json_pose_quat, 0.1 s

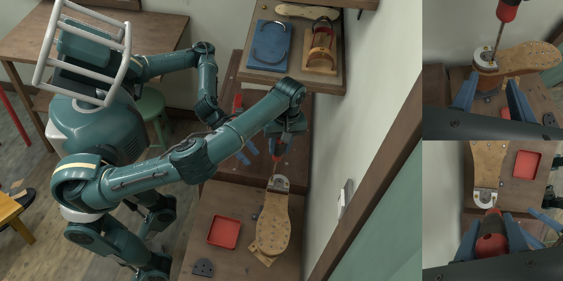R 550 -57 375, 1 -5 -100, -99 -12 0, 32. L 479 -11 282, 67 -47 -57, -56 -83 1, 41. Base. Camera 367 -731 1186, -1 65 -76, 100 2 0
{"right": {"position": [0.550, -0.057, 0.375], "rotation": [0.016, 0.749, -0.662, 0.019], "gripper": 0.032}, "left": {"position": [0.479, -0.011, 0.282], "rotation": [0.139, 0.848, -0.260, 0.441], "gripper": 0.041}, "base": [0.000, 0.000, 0.000]}

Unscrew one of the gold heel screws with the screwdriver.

{"right": {"rotation": [0.017, 0.709, -0.705, 0.018], "gripper": 0.000}, "left": {"position": [0.479, -0.011, 0.281]}}
